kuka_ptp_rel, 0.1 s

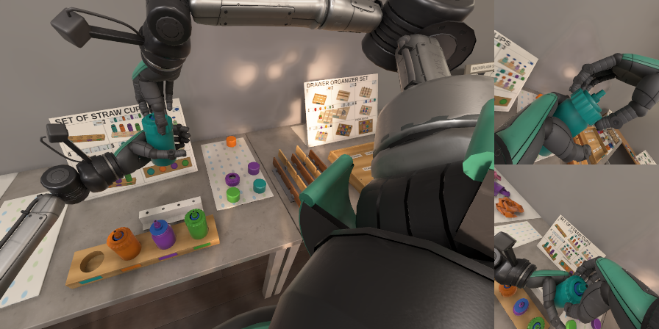R joints 129 62 -111 122 80 -71 71, 456 -179 393, 0 12 -99, 99 -11 -1, 50, tips 15 16 124, 21 81 125, 4 82 125, -13 76 121, -27 78 109. L joints 50 10 -57 78 119 -40 17, 434 -213 337, -60 -80 -4, -80 60 0, 66, tips 14 -5 124, 21 -86 125, 4 -85 125, -12 -86 121, -27 -89 109. Torso joints 389. Base. Head -44 42. Camera 66 -58 613, 52 -52 -68, -70 -72 1

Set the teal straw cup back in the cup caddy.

R: GRIP(35.3)
L: GRIP(57.2)
L: SET_thumb({thumb_x 0.9, thumb_y -4.7, thumb_z 0.0})
L: SET_index({index_x 0.0, index_y 2.1, index_z 0.0})
L: SET_middle({middle_x 0.0, middle_y 1.2, middle_z 0.0})
L: SET_ring({ring_x 0.0, ring_y 3.9, ring_z 0.2})
